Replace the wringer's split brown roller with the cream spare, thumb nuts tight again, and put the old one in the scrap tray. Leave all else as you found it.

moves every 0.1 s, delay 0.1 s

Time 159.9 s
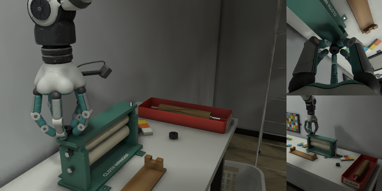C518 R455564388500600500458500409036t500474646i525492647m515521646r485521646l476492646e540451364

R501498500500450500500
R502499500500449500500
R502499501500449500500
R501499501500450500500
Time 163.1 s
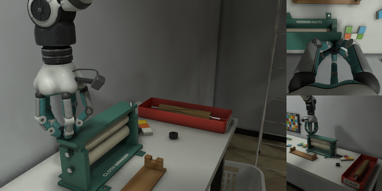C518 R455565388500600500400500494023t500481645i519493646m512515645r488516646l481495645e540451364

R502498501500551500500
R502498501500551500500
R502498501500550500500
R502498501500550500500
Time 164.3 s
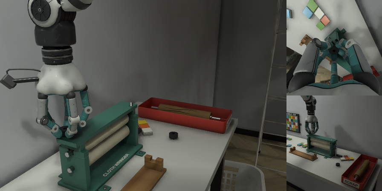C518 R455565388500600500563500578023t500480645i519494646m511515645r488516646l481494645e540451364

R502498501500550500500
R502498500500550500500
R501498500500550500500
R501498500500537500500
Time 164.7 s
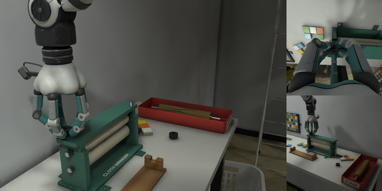C518 R455565388500600500599500512023t500480645i519494646m511515645r488516646l481494645e540451364

R501498500500516500500
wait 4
Ri482508489r513485489
hold
hold
Rt500508496i487506492m493491494r510489492l513501493
Rt500502499i496502498m498497498r503497498l504500498
R501497500t500499500i501500500m500501500r499500500l499500500
R501497500500497500500
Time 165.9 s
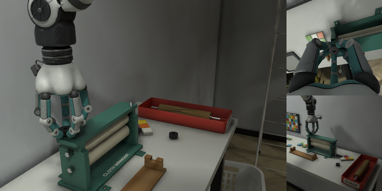C518 R455565388500600500599500489024t500480645i519494646m511516645r488516646l481494645e540452364

R501498500500486501500t500499500m500500499r500500499
R502498500500473501500t500499500i500500499m500500499r500500499l499499500
R502499501500462500500t500498500i501499500m501500500r500501500l498499500
R501499501500454500500m501500500r500502500
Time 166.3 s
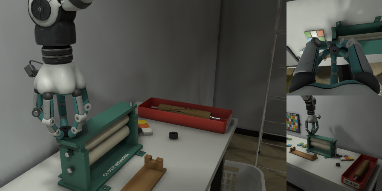C518 R455564388500600500599500510028t500478646i521494646m512518645r486517646l480493645e541451363

R501499500500450500500i501499500r500501500
R502499500500449500500
R502499500500449500500t500501500
R502499501500449500500
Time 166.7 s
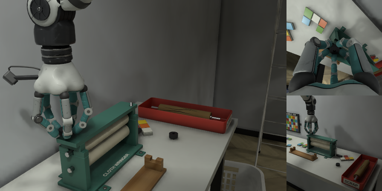C518 R455564388500600500567500574030t500477645i522493646m513518645r486518646l478493645e540451363

R501499501500449500500
R501499500500449500500
R502499500500449500500t500498500i502500500m501501500r499502500l499500500
R502499501499449500500
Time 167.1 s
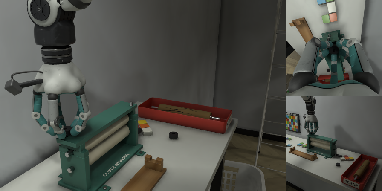C518 R455565388500600500496500600029t500478645i522492646m513518645r486518646l478493645e540451363

R501499501499449500500
R501499500500449500500t500499501i501500501m501501501r499501501l499500501
R502499500500449500500t500499501m501501501
R502498500500449500500t500499501m501502501l499499501
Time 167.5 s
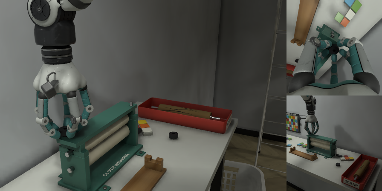C518 R455565388500600500427500568033t500476646i524492646m514519646r485520646l477493646e540452363

R501498501500449501500t500499500
R501499501500449501500t500499500l499500500
R502499501500449500500i501500500l499500500
R501499500500450500500
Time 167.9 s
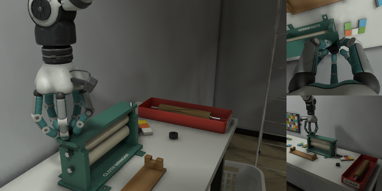C518 R455564388500600500400500497035t500475646i524492647m515521646r485521647l476492647e541451364

R501499500500451500500
R501499500500461500500
R502499500500481500500
R502499500500495500500
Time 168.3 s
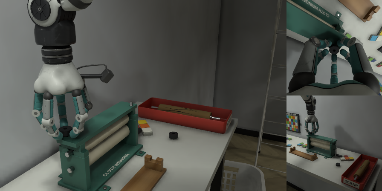C518 R455565388500600500425500433036t500474646i525492647m515521646r485521647l475492647e540451364

hold
Rr500501500
hold
hold
R502499501
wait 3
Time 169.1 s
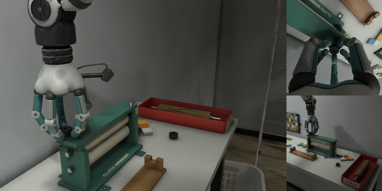C518 R455565388500600500428500430036t500474646i525492647m515521647r485521647l475492647e540451364

R501499501t500502500i497501500m498498500r502497500l503501500
R501499501500501500500t500504500i495501500m497496500r503496500l505501500
Rt500504500i495501500r503496500
R502499500500503500500t500504500i495501500m497496500r503496500l505502500
R502499500500514500500t500501500i497501499m499498499r502498499l502501499
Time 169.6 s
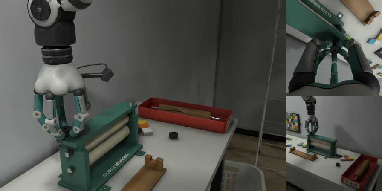C518 R455565388500600500427500431028t500478646i521493647m513518647r487518647l479493647e540452364

R501499501500527500500t500506497i490503495m495492495r506491495l509503495
R501499501500539500500t500511493i482506489m489485489r511484489l517505489
R502499501500547501500t500514492i478508486m487482487r513481486l521506487
R502498501500550501500i480509487m487484488r512483487l520506488
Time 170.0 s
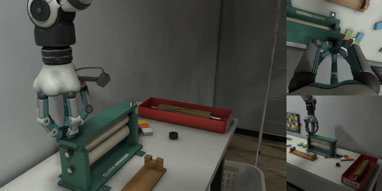C518 R455565388500600500404500471023t500481645i518492646m512515645r489516646l481495645e540452364

R501498500500550500500i479509487m486483488r513482487l521505488
R501498500500551500500
R501498501500551500500i480510487
R502498501500551500500
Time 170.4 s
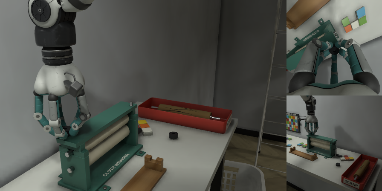C518 R455565388500600500411500546023t500481645i518492646m512515645r489516646l482495645e540452364

R502498501500551500500
R501498501500550500500
R501498501500550500500
R502498500500551501500
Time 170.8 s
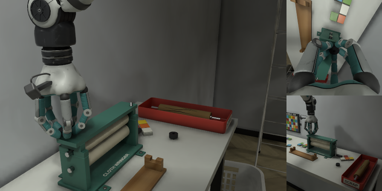C518 R455565388500600500468500595023t500481645i518492646m512515645r489516646l482495645e540452364

R502498500500551501500
R501498501500551500500
R501498501500551500500t500510495i484510490m488488490r510486491l517503491
R501498501500550500500t500509495i485511490m488489491r509487491l517501491
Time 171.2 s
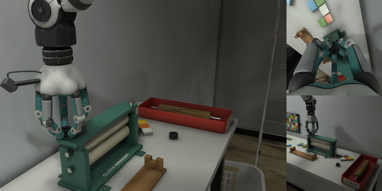C518 R455565388500600500543500590022t500481645i518491646m513514645r490516645l481496645e540452364

R501498501500544500500t500511494i483513488m486487489r509484489l519501489
R501498501500525500500t500513493i481515486m483487487r509481488l523499487
R502498501500508500500m481487487r508480488l523497487
Ri482516486m480488487r507479488l524495487
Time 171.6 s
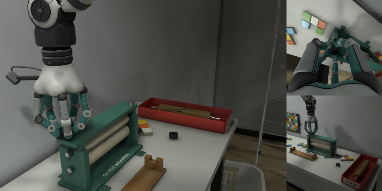C518 R455565388500600500581500558023t500481645i517490646m515512645r492518645l481499645e540452364

Rm480489487r506479488l524494487
Rt500509495i486508492m489491492r505487493l516499492
Rt500502499i497503499m497498499r501497499l504500499
R501498501500500500500t500499500i501500500m501500500r500501500l500501500
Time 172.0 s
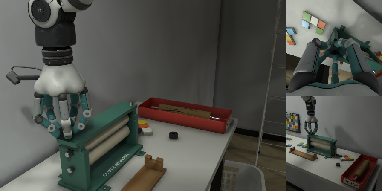C518 R455565388500600500581500559023t500480645i518490646m515512645r492517645l481498645e540452364

Rm500501500l499500500
R501499501500499500500r500500499
Rt500499499i501500499m500501499r500500499l500499499
R502495500t500497499i504499499m502503499r498502499l498498499
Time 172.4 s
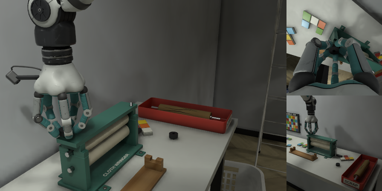C518 R455565388500600500580500560027t500479645i519490646m516514645r491520646l478498646e540452364

R502484500t500491500i509499500m504508501r493506500l492494500
R505473503500495500500t500490501i509500501m503510501r492507501l490492500
R516466513500480500500t500493501i507501501r493505501l493494501
R526467522500467500500t500498501i504501501m500505501r496502501l497497501
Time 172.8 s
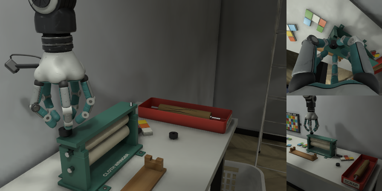C518 R456557389500600500576500565043t500469646i527489646m519521646r485525646l471492646e542448363

R531478527500460500500t500500501m500503501l500499501
R533489529500456500500
R533495529500455500500i501500500r499500500
R533498529500456500500
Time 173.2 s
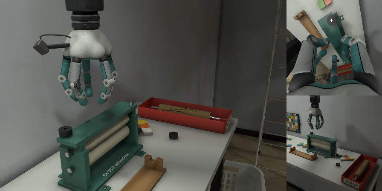C518 R469549401499600500523500597047t500469647i529490646m518525647r482526646l469490647e551437367

R533500528500457500500
R533502528500457499500
R532503528500456499500
R532504529500456500500
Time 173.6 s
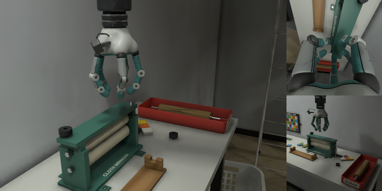C518 R483550414500600500459500591047t500469647i530490646m518525647r481526646l470490647e558432372

R532504529500457500500
R533506528501457500500
R533508528501456500500
R532510528500456500500
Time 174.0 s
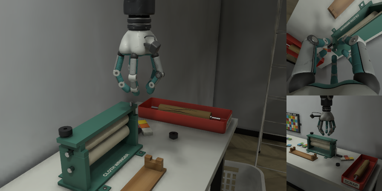C518 R497552426499600500411499546047t500469647i530490646m518525647r481526646l470490647e564430378

R532514528500457500500
R532518528501457500500
R532524527501458500500
R531533526501458500500
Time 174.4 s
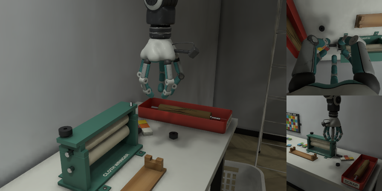C518 R511560439499600500402499483047t500469647i530490646m518525647r481526646l470490647e568431385

R528542523500462499500
R520547518500472499500
R513544511501483500500
R507534504501492501500
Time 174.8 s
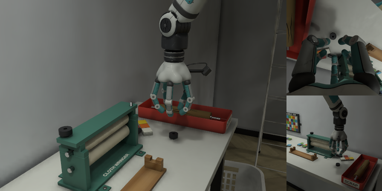C518 R521579448500600499422500438047t500469647i530490646m518525647r481526646l470490647e568440395

R503521501501497501500
R501509499
R500502499
hold
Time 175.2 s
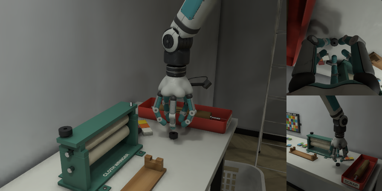C518 R522587449500600500425500434047t500469647i530490646m518525647r481526646l470490647e566447399

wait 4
R501499499
hold
R500499499
hold
hold
R501506499
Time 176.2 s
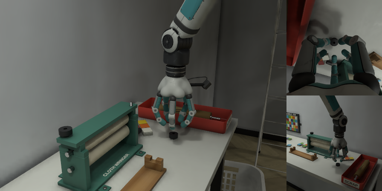C518 R522587449500600500425500434047t500469647i530490646m518525647r481526646l470490647e566447399

R501514499
R501519499
R501519500
R501516500
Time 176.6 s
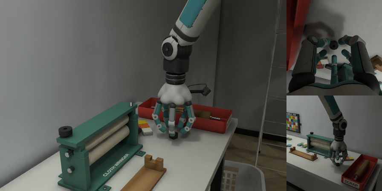C518 R522594448500600500425500434047t500469647i530490646m518525647r481526646l470490647e564450400

R501511500500500500500
R501506499
hold
hold
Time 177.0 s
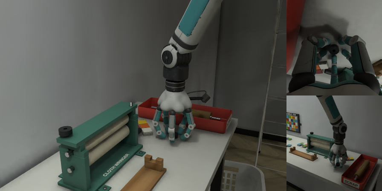C518 R522598449500600500425500434047t500469647i530490646m518525647r481526646l470490647e563455402

hold
Rt500504500i497501500m498497500r502498500l504501500
Rt500507500i494502500m496494500r504495500l507502500
Rt500510500i491503500m494492500r506492500l510503500
R501499500500499500500t500505500i490504500m497496500r506491500
Rt500505500i495502500m496496500r503496500
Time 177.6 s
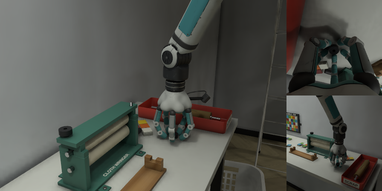C518 R522598449500600500425500434036t500475647i525491647m515521647r484522647l475492647e563455402

Rt500504500i495502500m497496500r503496500l504501500
Rt500505498i495502497m496494497r503496497l506502497
R501497499t500509494i487504492m492489492r508489492l514504492
R501488499t500513492i481506488m489485488r512483488l519506488
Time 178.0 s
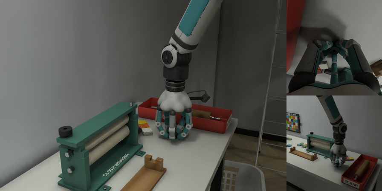C518 R522598449500600500425500434026t500479647i520494647m512517647r488518647l480494647e563455402

R500476499t500513493r511484489
R500462500
R501452500
R501446499l518505489
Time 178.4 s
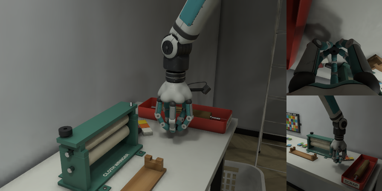C518 R522589449500600500425500434023t500480646i519493645m511515645r488516646l481494646e565448399

R499444498500497500500
R491446496500487500500
R482451493500475499500
R474463489500463499500
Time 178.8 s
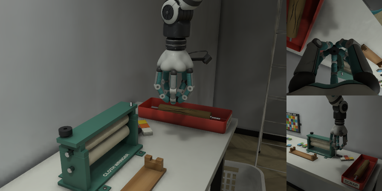C518 R520565448499600500431500427023t500480646i519493645m511515645r488516645l482494646e571434391

R468475486499454500500
R466484485499450500500
R465487485500449500500
R466490485500449500500
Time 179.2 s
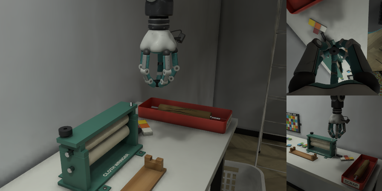C518 R507553442500600500490500401023t500480646i519493645m511515645r488516645l482494646e568432386

R467494485500451501500
R472506488500459501500
R480518491500469500500t500513493i483508490m490487491r512485489l519505489
R490522495500483500500
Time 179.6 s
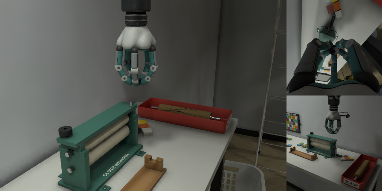C518 R492551436500600500558500418023t500480646i519493645m511515645r488516645l482494646e562436383

R497520498500494501500
R501511500
R502503500
hold
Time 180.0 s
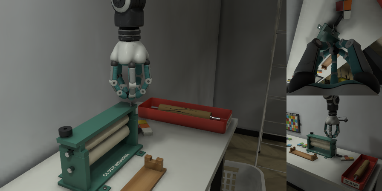C518 R489560435500600500570500428023t500481645i519494645m511515645r488516645l482494646e558441384

hold
R501502500
R502505501
R502506501
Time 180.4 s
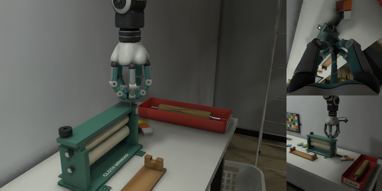C518 R489561435500600500570500428023t500481645i519494645m511515645r488516645l482494646e558441384

R501505500
R501505499
R501505500
R501503500
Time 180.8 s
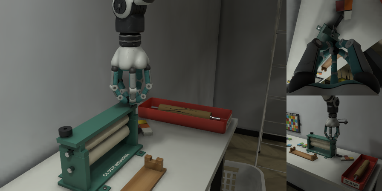C518 R489564435500600500570500428023t500481645i519494645m511515645r488516645l482494646e557442385

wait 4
R502499501
hold
hold
R501499501500514500500
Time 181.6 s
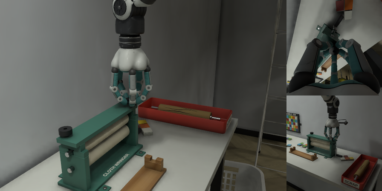C518 R489564435500600500570500428023t500481645i519494645m511516645r488516645l482494646e557443385

R501499501500528500500
R502499501500540500500
R502499501500548500500
R502499501500551500500
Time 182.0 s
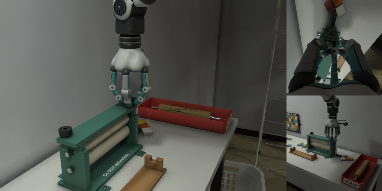C518 R489564435500600500530500405023t500481645i519494645m511516645r488517646l481495646e557443385

R501499501500551500500
R501499501500551500500
R502499500500551500500
R502499500500552500500
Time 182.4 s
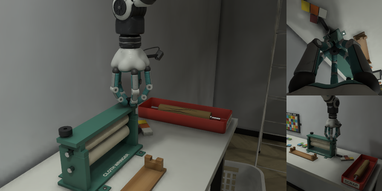C518 R489564435500600500456500410023t500481645i519494645m511516645r488517646l482495645e557443385

R501499501500552500500
R501499501500551500500
R501499501500551500500
R501499501500551500500
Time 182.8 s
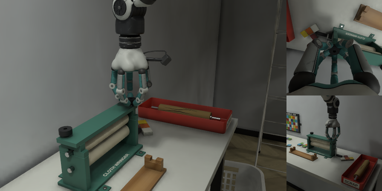C518 R489564435500600500405500467023t500481645i519494646m512516645r489517645l482495645e557443385

R501499501500551500500i483508489m489487491r511483489l519503489
R501499501500551500500
R501499501500551500500
R501499501500551500500
